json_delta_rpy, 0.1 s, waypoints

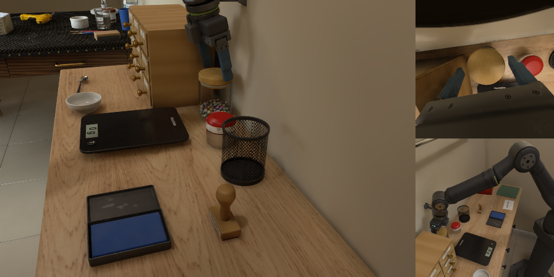R 696 -223 122, 20 -16 -97, -61 -79 0, 92. Camera -2 -553 376, 78 39 -49, 46 -89 2

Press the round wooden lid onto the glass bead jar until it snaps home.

{"arm": {"position": {"x": 2.9, "y": -1.1, "z": 17.6}, "rotation": {"roll": 0.0, "pitch": -0.2, "yaw": 0.0}}}
